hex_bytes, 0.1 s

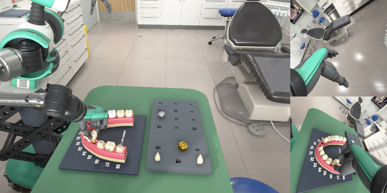R -171 485 523, 0 100 0, 53 0 85, 8, tips 15 30 124, 15 62 125, 7 45 63, -10 43 56, -22 42 51. L -292 305 1470, 0 100 0, -97 0 -22, 96, tips 15 12 123, 21 -106 124, 4 -106 125, -13 -107 122, -28 -104 102. Base. Camera 584, 0 55 84, 100 1 0

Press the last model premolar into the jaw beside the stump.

8007FD820800800800FFF800800800800800800800800800800800800800800800800800800800800800000800800800800800800800800800800800800800800800800800800
